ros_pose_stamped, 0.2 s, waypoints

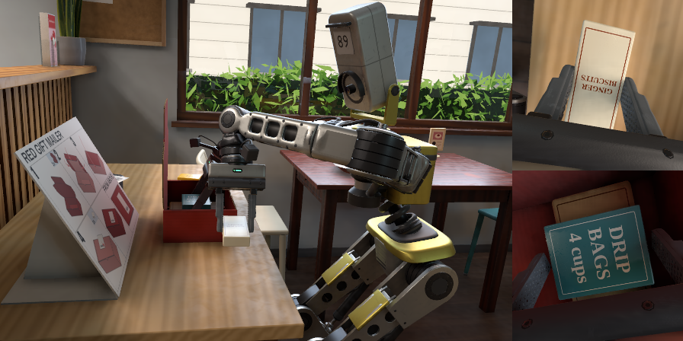R 508 -23 49, 49 -1 -87, -1 -100 0, 107. L 449 319 109, 4 39 -92, 100 -9 0, 48. Base. Camera 565 1104 424, -18 -95 -25, -98 17 5
right_pose: {position: {x: 0.5082, y: -0.0229, z: 0.0493}, orientation: {x: 0.968, y: -0.005, z: 0.253, w: 0.002}}
right_gripper: {position: 0.1073}
left_pose: {position: {x: 0.4493, y: 0.3194, z: 0.1086}, orientation: {x: -0.721, y: -0.662, z: -0.149, w: 0.136}}
left_gripper: {position: 0.0484}
base: {forward: 0.0000, left: 0.0000, turn_left: 0.000}

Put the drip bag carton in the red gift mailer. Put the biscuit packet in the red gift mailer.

right_pose: {position: {x: 0.5077, y: -0.0236, z: 0.0497}, orientation: {x: 0.968, y: -0.004, z: 0.252, w: 0.002}}
left_pose: {position: {x: 0.4491, y: 0.3195, z: 0.1088}, orientation: {x: -0.722, y: -0.662, z: -0.149, w: 0.135}}
left_gripper: {position: 0.0384}
base: {forward: 0.0001, left: 0.0001, turn_left: 0.000}
